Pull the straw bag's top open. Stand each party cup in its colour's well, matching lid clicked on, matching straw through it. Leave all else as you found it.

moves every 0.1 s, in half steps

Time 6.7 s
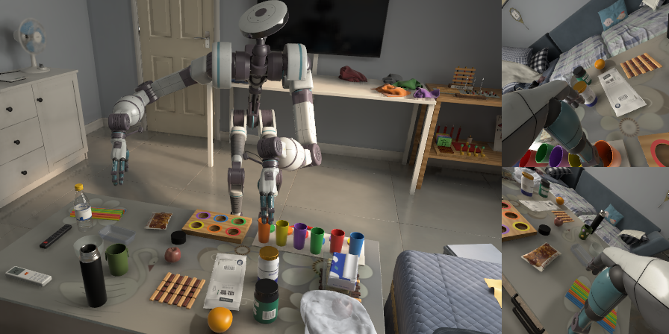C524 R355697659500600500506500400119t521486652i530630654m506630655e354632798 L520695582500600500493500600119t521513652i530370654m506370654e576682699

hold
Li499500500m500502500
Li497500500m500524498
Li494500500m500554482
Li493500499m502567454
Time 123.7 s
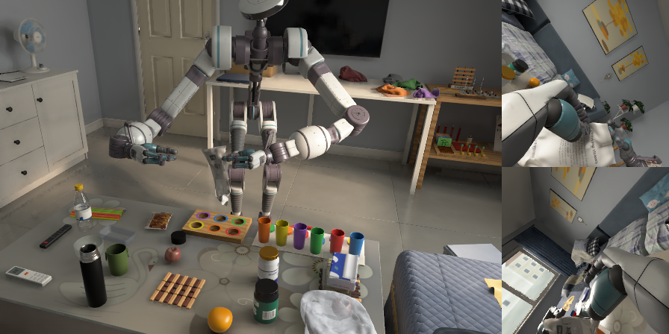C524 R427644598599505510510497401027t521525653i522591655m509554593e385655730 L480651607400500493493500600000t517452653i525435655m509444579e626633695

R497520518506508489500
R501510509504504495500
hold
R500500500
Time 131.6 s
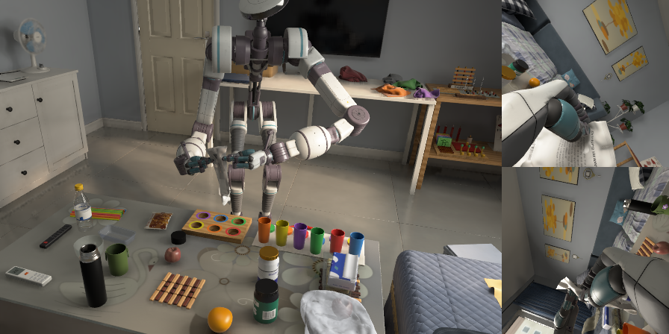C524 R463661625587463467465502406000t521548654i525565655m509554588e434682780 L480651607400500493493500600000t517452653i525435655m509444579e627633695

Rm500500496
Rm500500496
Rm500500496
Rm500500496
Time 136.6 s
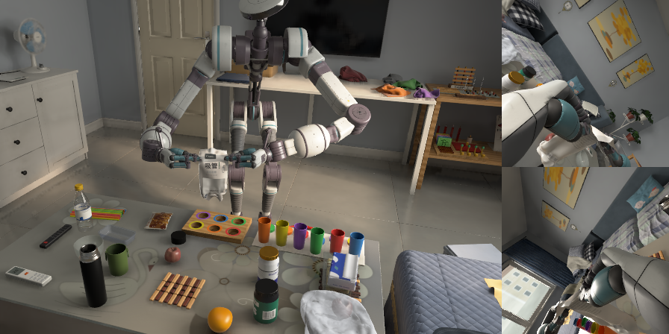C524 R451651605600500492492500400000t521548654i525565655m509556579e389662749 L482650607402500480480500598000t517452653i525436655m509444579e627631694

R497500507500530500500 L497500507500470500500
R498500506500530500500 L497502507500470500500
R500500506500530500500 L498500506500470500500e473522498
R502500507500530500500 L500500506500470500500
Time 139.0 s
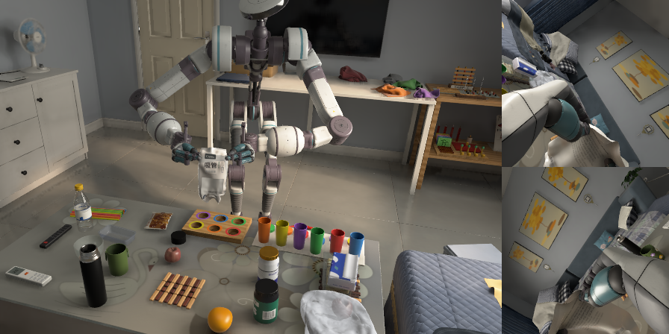C524 R452650606582500442442500418000t521548654i525564655m509556579e360634751 L482651608426499433433500574000t516452653i526436655m509444579e610645695

R497498497498474499500e523536524 L505500498501528498500
R498502495500480500500e520532514 L505500498501522498500
R500504494502484501500e477464470 L503500497500520500500
R498500495502484501500e440396433 L503500497500522500500
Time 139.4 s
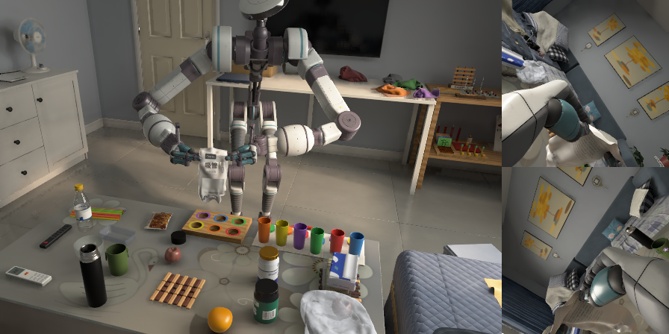C524 R452651606590500456456500410000t521548654i525565655m509556579e361636751 L482651608415499447447500585000t516452653i526436655m509444579e618640694

R493498495500478500500 L504500495500524500500
R493500497500474500500t505538483 L504500495502528501500
R495500496504472500500e471416440 L505500493504530501500
R495500496507470498500e482432446 L505500493506532502500
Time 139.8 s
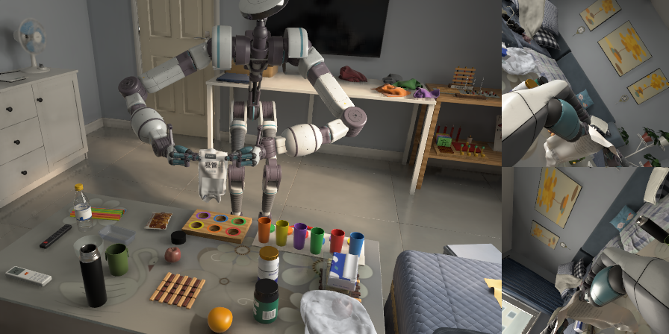C524 R451651606596500471471501404000t521548654i525565655m509556579e352614736 L482651608407499464464499593000t516451653i526436655m509444579e624634694

R498500495509470499500 L505500493506534502500
R496500494511472500500e494448453 L503500493506534502500
R496498492513472500500 L505498493507532503500
R498500495513472500500 L502498494507532503500
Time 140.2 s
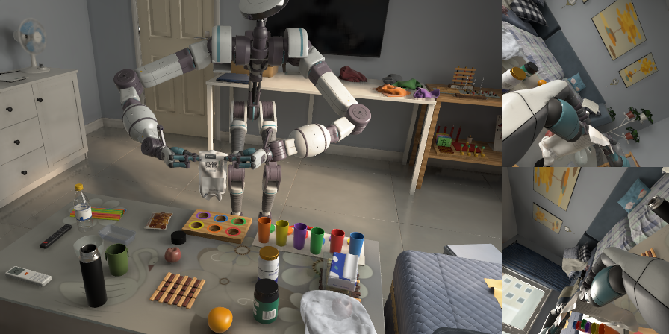C524 R451651605600500492492508401000t521548654i525565655m509556579e350604726 L482650607401498487487494599000t515451653i526436655m509444579e628631694

R498500495511476500500 L499498497505528504500
R500502496507482498500 L500502496504520501500
R500498496505486498500 L498502495504516500500
R499498497504486500500 L503500493504514501500e420620588
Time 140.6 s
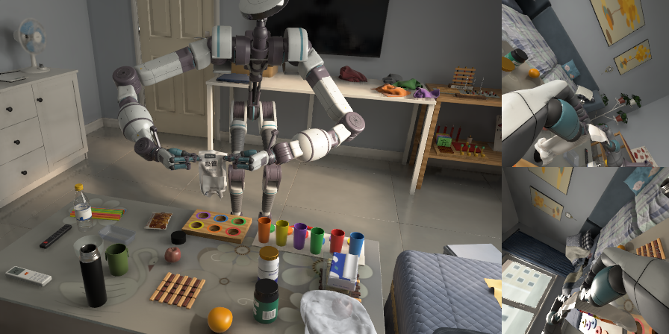C524 R451651605600499506506514401000t521548654i525565655m509556579e352600720 L481650607400497504504491599000t515450652i526436655m509444579e622647705

R499498497506486500500 L508508495506520502500e417598569
R501500496506486500500 L509504493505526504500e432554528
L505502491505530504500e452520493
L503500491505530504500e463502473
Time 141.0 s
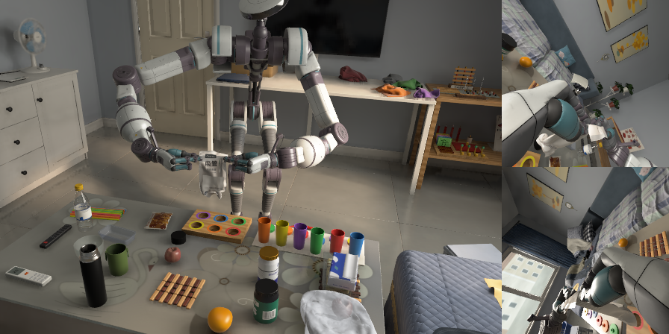C524 R451651605599499514514517403000t520548654i525565655m509556579e353599716 L482651606402495521522487597000t514449652i526436655m509444579e607660713

L502500494506526502500e473494471
L501498496504520501500
R494500500500500500500 L503498497502512501500
hold
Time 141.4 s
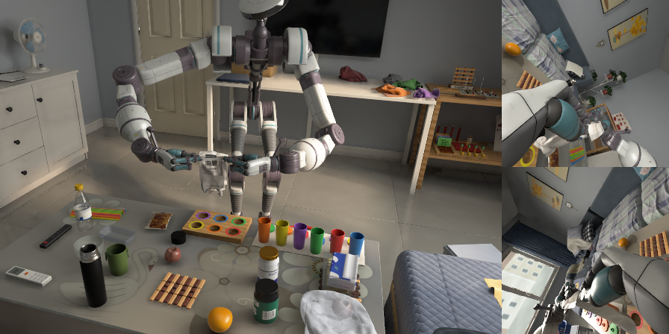C524 R451651605599499515515517403000t520548654i525565655m509556579e353599715 L482651606407493535536485592000t514449652i526436655m509444579e603660708

hold
hold
R496498499
L501500498
R499500497 L499500497
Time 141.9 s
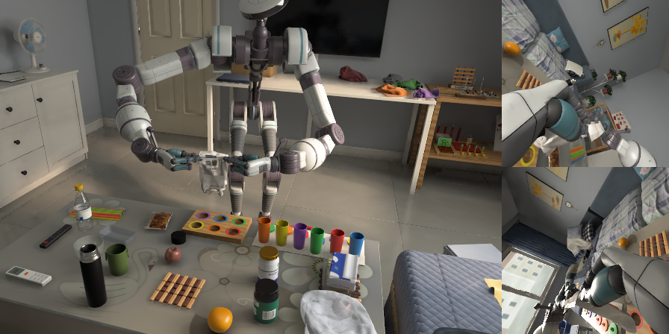C524 R451651605599499515515518403000t520548654i525565655m509556579e353599715 L482651606407493536536484592000t514449652i526436655m509444579e602660708

R501500498 L498498499
R504500500 L496498499
L494498498
R504500500
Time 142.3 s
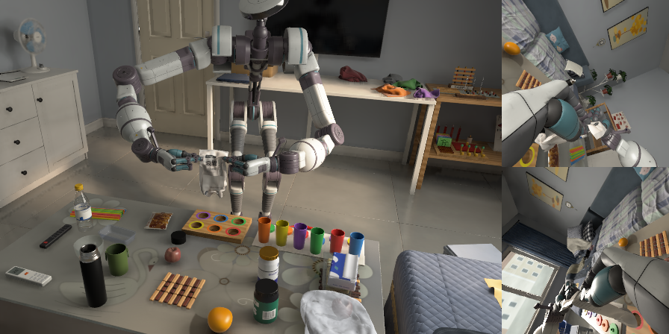C524 R451651605599499514514517403000t520548654i525565655m509556579e353599715 L481651606407493536536485592000t514449652i526436655m509444579e602660707

R504498500 L496500500
L497500501
hold
hold
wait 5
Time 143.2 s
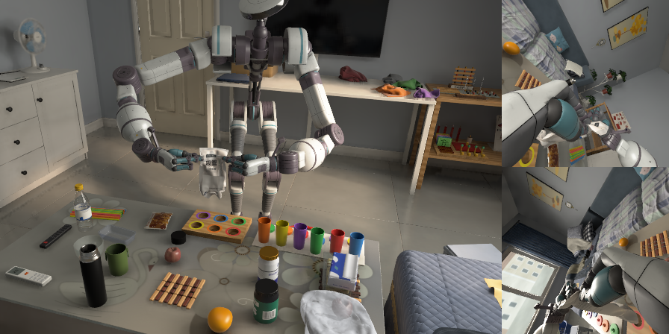C524 R452651605599499514514517403000t520548654i525565655m509556579e353599715 L481651606407493536536485592000t514449652i526436655m509444579e602660707

R499500502500504500500 L500500500500496500500
R499500502499508502500 L501500503501490498500
R499500504499512502500 L502500505501484496500
R500498504499516502500 L502498505500480496500
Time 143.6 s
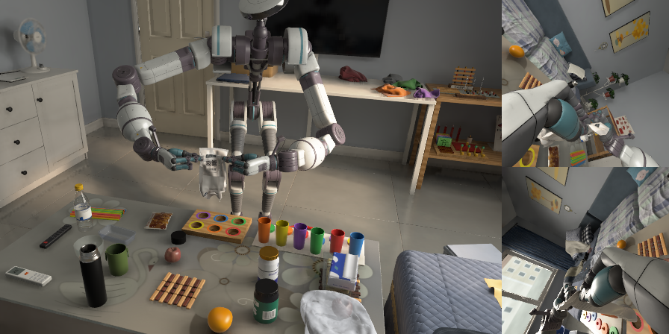C524 R452651605600500509509517402000t520548654i525565655m509556579e352599718 L481651606405494529530484594000t514449652i526436655m509444579e605660709

R500500504499518502500 L502500505500478496500
R499500504501520503500 L500500504501478498500
R499500504500520504500 L502502505501478496500e548474497
R500498504500518504500 L500500506501478496500
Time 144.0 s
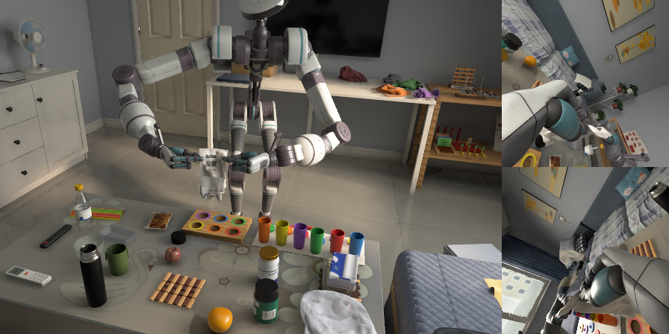C524 R452651605600502495495517402000t520548654i525564655m509556579e350600724 L481651606401497514514483598000t514449652i526436655m509444579e613657711

R500500504499512502500 L502498505499480497500e540470489
R499500502500508500500 L499498508499486497500
R500500500500506500500 L498498506501488498500
L499498502501486498500
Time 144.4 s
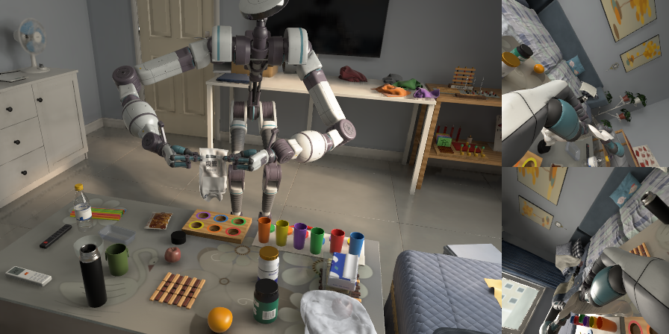C524 R452651606599503488488517402000t520548654i525564655m509556579e349601727 L481650607400499502502483599000t514449652i526437655m509444579e615657714

R499500502500502500500 L502500501501488498500
L503502499501492498500
L501500498500496500500
L500502500
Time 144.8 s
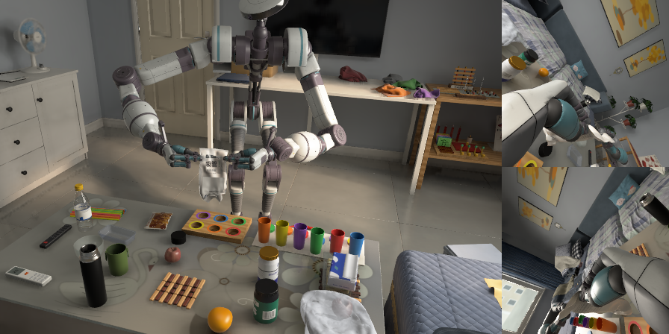C524 R452651606599503487487517402000t520548654i525564655m509556579e349602728 L482651607400500496496483598000t514449652i526437655m509444579e608665721

hold
hold
R500500500502504501500 L497498501503498499500
R500500500506506502500 L497498501507494498500
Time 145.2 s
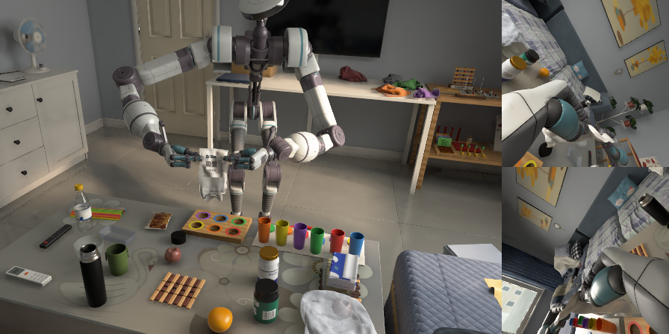C524 R452651606599504486485518403000t520548654i525564655m509556579e349602728 L481650607400500494495482598000t514449652i526437655m509444579e607666722

R501498503509510503500 L499500504511490498500
R501496503513514505500 L500500504511486498500
R500498504515516506500 L500498504514484497500
R501498503513514505500 L499500504514484497500
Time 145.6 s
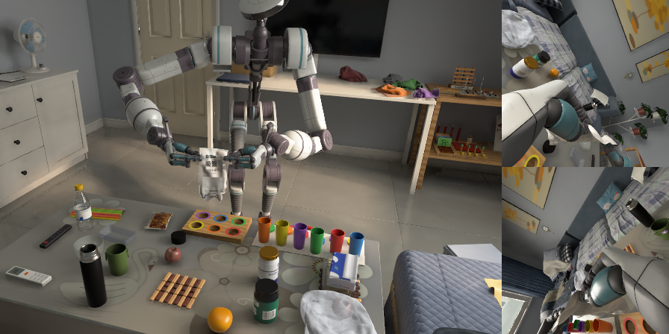C524 R452650606597509477475526407000t520548654i525564655m509556579e348603733 L482650607401503485485472595000t514449652i526437655m509444579e594674731

R503498503513514505500 L497498501514484497500e439526533
R503498503513514505500 L497500501514486497500i506533483e456516520
R501500503511512504500 L499498502512488496500e475508510
R500500500507510503500 L499500502508490496500e486504503
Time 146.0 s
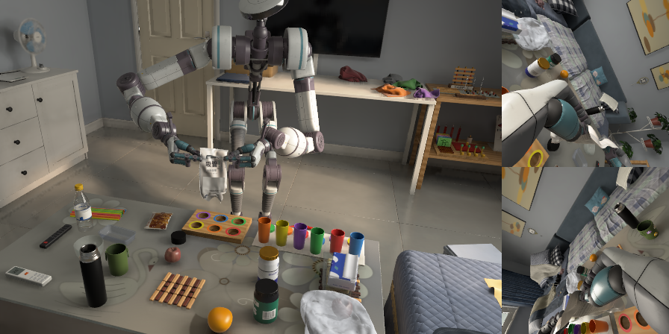C524 R452650606594515469466533412000t520548654i525564655m509556579e350612740 L482650607403507476475465590000t511446651i526441653m509444579e585678736

L500500500504494500500
Lt514476490
R498498499500500500500 Lt512481492i503514492
R500500500
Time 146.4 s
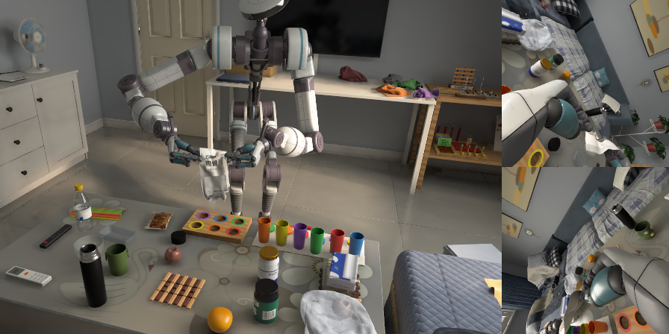C524 R452650606594515468465534413000t520548654i525564655m509556579e350614741 L482651607404507474473463589000t513437647i528453648m509443579e584678736

Li503515491
hold
hold
hold
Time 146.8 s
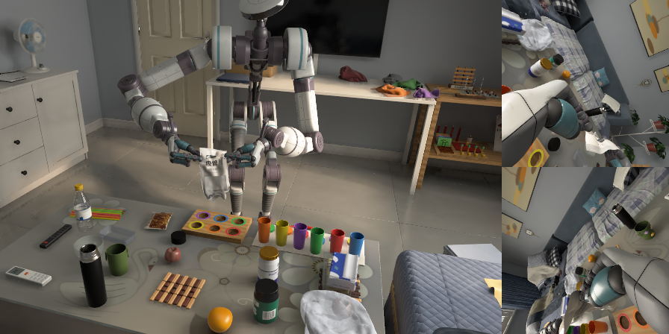C524 R452650606594515468465534413000t520548654i525564655m509556579e350614741 L482651607404507474473463589000t513438647i528454648m509443579e584678736

hold
hold
hold
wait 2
Rt505535485i506467484 Lt512482492i503514491m500501500
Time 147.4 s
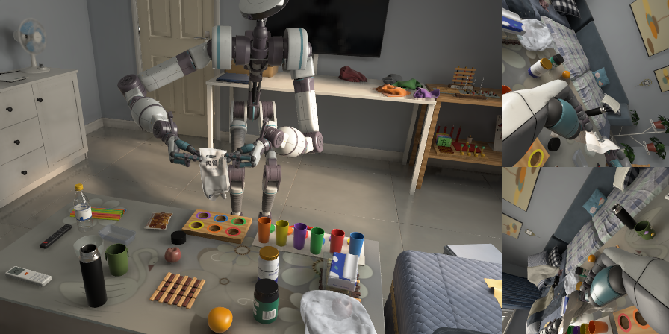C524 R452650606594515468465534413000t520548654i525564655m509556579e350614741 L482651607404507474473463589000t513438647i528454648m509443579e584678736

Rt504531488i505471487 Lt510496498i500499499m500502504
Rt504528489i505474488 Lt506517504i496476506m500503509
Rt503526490i504477490 Lt504528506i495467508m500502512
Rt503525491i504478491 Lt504529506i494462508m500500506
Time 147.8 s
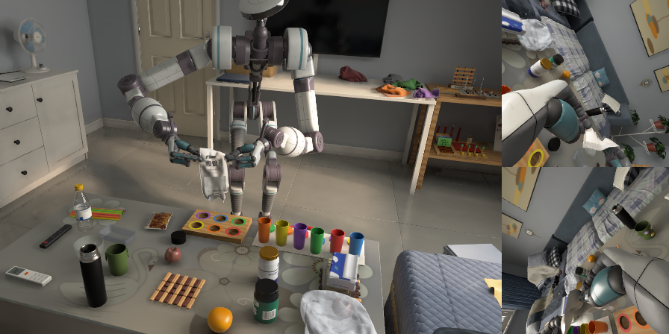C524 R452650606594515468465534413000t520548654i525564655m509556579e350614741 L482651607404507474473463589000t513451650i526437652m509446589e584678736

Rt503523492i504479491 Lt508531506i494463507m500499506
Lt507511502i498486501m500500503
Rt503522492i504480492 Lt505502500i500498500m500500503
Lt502497500i500503500m500500501
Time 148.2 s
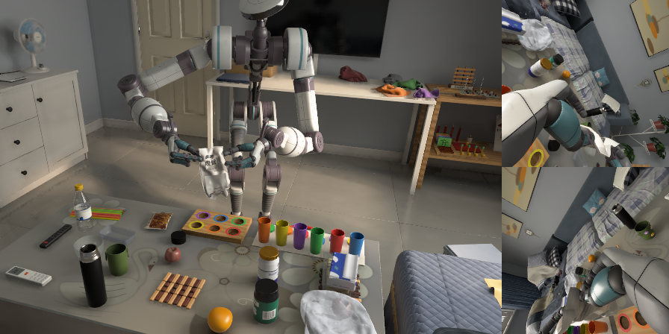C524 R452650606594515468465534413000t520548654i525565655m509556579e350614741 L482651607404507474473463589018t522469653i523414655m509446592e584678736

Rt503521493i504480492 Li500503500
hold
hold
Ri496483493
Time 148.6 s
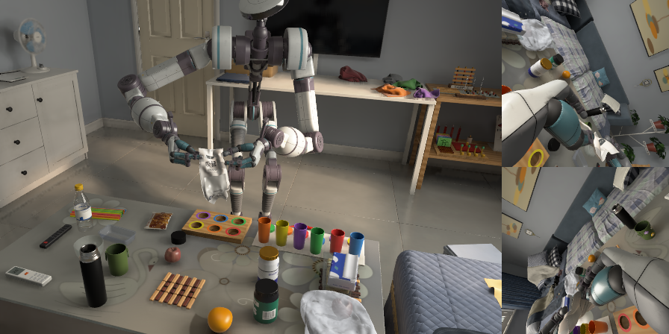C524 R452650606594515468465534413000t516554652i533560654m509556579e350614741 L482651607404507474473463589016t522467653i523416655m509446592e584678736

R500500500498496499500t506515495 L500500500496504500500
R503500499494492498500 L500500500491506501500
R503502497491490495500t512514496 L501502498489508502500
R503504497491488495500 L499502497487510501500
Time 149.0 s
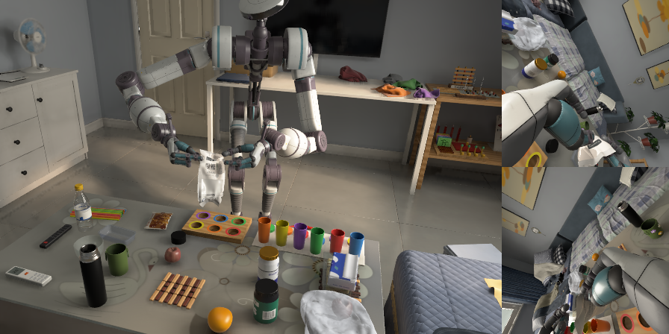C524 R453651606596511473471531409000t510553651i526560654m509556578e349610738 L481651607402505479478469593016t522467653i523416655m509446592e588677735

R500502496491488497500 L499500497485510501500
R496500499491488497500 L499500497486510503500
R497502501493490497500 L498504499489508502500
R500500500494492498500 L501500498491506501500
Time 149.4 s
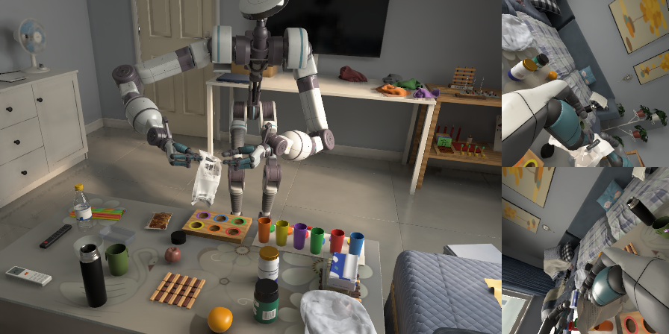C524 R452651606598508480479526406000t510553651i526560654m509556578e348600731 L481651607401502484484478596016t522467653i523416655m509446592e596673730

hold
R500500500
hold
hold
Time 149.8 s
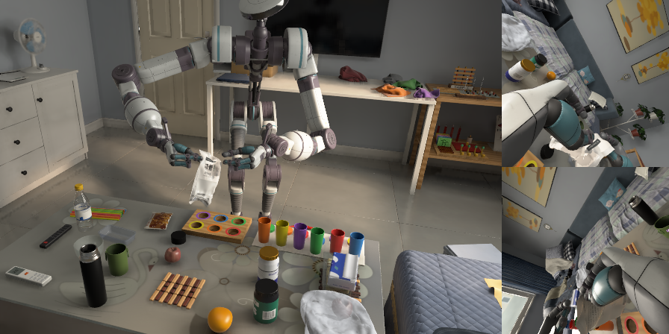C524 R452651606598507481480525405000t510553651i526560654m509556578e348600730 L481651607401502485485479597016t522467653i523416655m509446592e598672729

hold
hold
hold
hold
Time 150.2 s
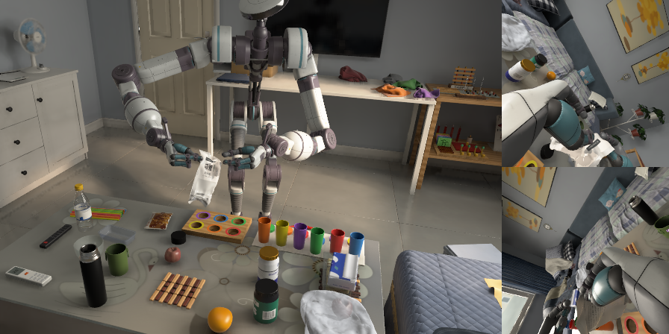C524 R452651606598507481480525405000t510553652i526560654m509556578e348600730 L481651607401502485485479597016t522467653i523416655m509446592e598672729

hold
hold
hold
L505504504494496500500t500502500i500498500
L513508511489494500500t500505500i500496500
